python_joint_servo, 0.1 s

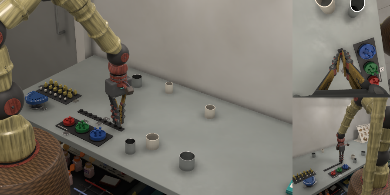R joints 13 -5 57 93 0 36 -83, 473 -98 42, -1 0 -100, -94 33 1, 8. Torso joints 228. Base. Camera -763 -1096 1063, 71 50 -50, 58 -82 0
arm.servo_j([0.219, -0.085, 0.998, 1.619, 0.000, 0.620, -1.451])
arm.gripper.move(0.008)
torso.move(0.228)
base.move(0.000, 0.000, 0.000)

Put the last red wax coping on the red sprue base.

arm.servo_j([0.205, -0.130, 0.973, 1.648, 0.000, 0.661, -1.438])
arm.gripper.move(0.007)
